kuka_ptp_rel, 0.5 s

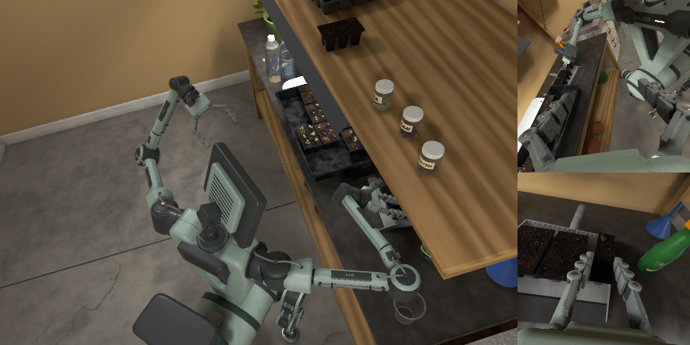R joints 89 72 -91 127 -147 107 102, 536 -445 89, 48 -70 -53, -82 -57 0, 40. L joints 74 54 -27 99 -40 103 -55, 412 181 320, -24 -81 -54, -87 42 -25, 116. Torso joints 271. Camera -306 -531 1301, 49 40 -77, 50 -86 -12

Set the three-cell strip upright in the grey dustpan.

R: PTP_REL {A1 0.26, A2 -0.40, A3 -4.53, A4 -0.40, A5 -1.89, A6 -1.59, A7 3.17}
R: GRIP(54.7)
